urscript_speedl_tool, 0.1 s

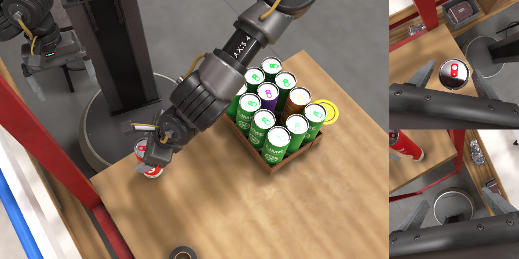R -313 771 488, 10 95 -31, -95 0 -32, 110. L -137 842 357, -47 88 8, 17 0 99, 77. Camera 1754, -3 90 44, 100 3 0

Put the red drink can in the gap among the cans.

speedl(in_tool([0.000, 0.000, 0.000, 0.00, 0.00, 0.00]), a=5) # right
rq_move(0) # right
speedl(in_tool([0.001, 0.000, -0.023, 0.00, -0.67, 0.02]), a=5) # left
rq_move(76) # left
